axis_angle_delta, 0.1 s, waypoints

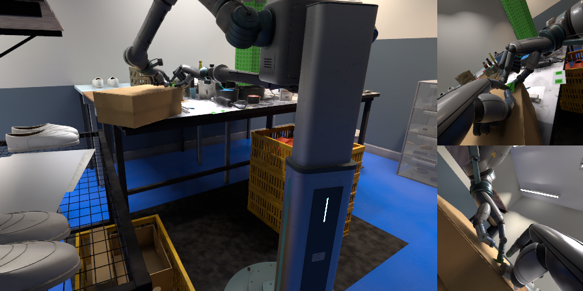R 518 386 953, 37 67 -64, 19 62 76, 1, tips 16 33 122, 16 62 122, 7 37 87, -9 31 78, -18 32 70. L 468 438 919, 15 -29 -94, -90 36 -26, 0, tips 33 -78 94, 29 -111 115, 5 -29 74, -8 -26 69, -19 -28 65. Camera -800 504 1083, 92 -23 -32, -24 -97 1

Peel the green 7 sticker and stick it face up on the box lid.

right position: 0.1 -0.1 0.1; rotation: -0.09 0.61 -0.78 0.7; gripper: 0.1; thumb: 0.1 0.6 -0.2; index: 0.0 0.0 0.0; middle: 0.0 0.0 -0.1; ring: 0.0 0.0 -0.1; little: 0.0 0.0 0.0
left position: -0.1 0.0 -0.4; rotation: 0.55 0.83 -0.01 1.1; thumb: 0.0 0.0 0.1; index: -0.2 0.7 0.3; middle: 0.0 0.0 0.0; ring: -0.1 0.0 0.1; little: 0.1 -0.1 0.0
